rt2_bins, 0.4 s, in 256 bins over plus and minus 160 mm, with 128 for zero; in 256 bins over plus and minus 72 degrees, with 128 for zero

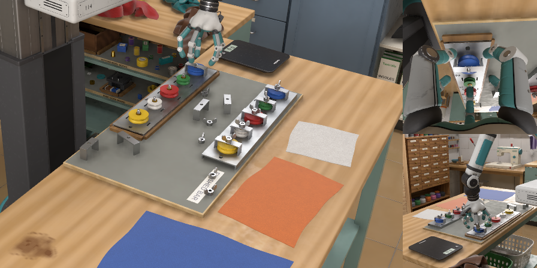R 376 230 79, 5 -27 -96, 66 -71 23, 88, tips 0 -52 147, 50 -16 146, 31 42 146, -31 42 147, -50 -16 146. Camera 1429 -1388 997, -45 72 -53, 82 57 7

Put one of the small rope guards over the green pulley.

0 179 98 143 131 129 93 162 128 140 126 113 132 125 119 116 125 137 116 125 143 132 125
